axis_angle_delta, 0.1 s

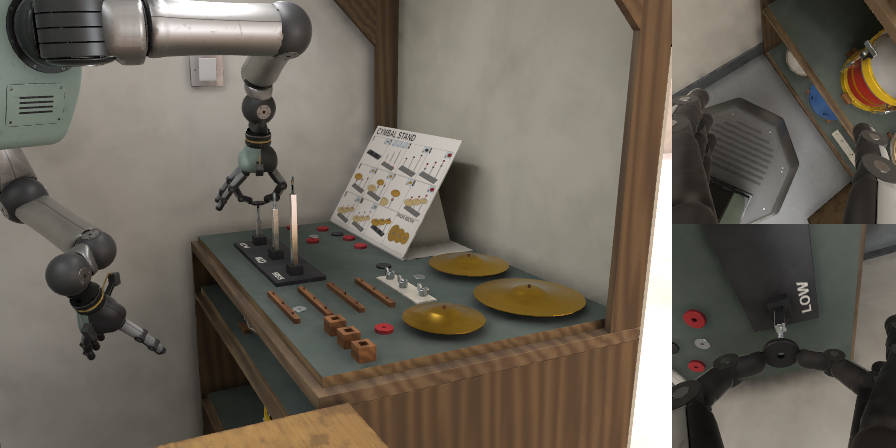R 596 -88 931, 12 18 -98, -77 63 3, 26, tips 0 -25 129, 23 91 138, 0 19 131, -23 90 138. L 207 -81 700, 53 15 -83, 37 -93 6, 126, tips 0 76 145, 23 -74 147, 0 -74 147, -23 -74 147. Base. Camera -506 -1165 1254, 77 59 -24, 60 -80 -1

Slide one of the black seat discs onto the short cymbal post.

right position: 0.0 0.1 -0.2; gripper: 1.1; thumb: 0.0 0.3 -0.2; index: 0.0 -0.1 0.0; middle: 0.0 -0.5 -0.2; ring: 0.0 0.0 0.0
left position: 0.0 0.0 0.0
base: 0.0 0.0 0.0
